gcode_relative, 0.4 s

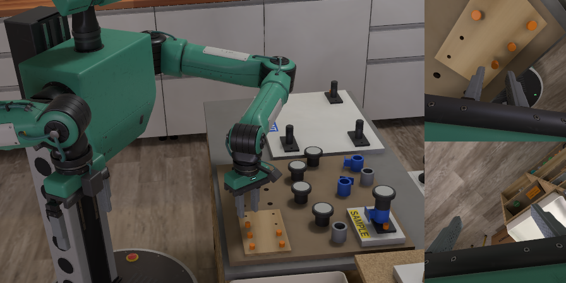R 424 -512 331, 0 0 -100, 0 100 0, 110. L 526 -41 77, -1 -1 -100, -48 -88 1, 34. Base. Camera 1037 -1128 942, -42 77 -48, 89 46 -5

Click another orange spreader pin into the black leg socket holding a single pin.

T2 G91 G1 X-0.1 Y0.7 Z-3.4
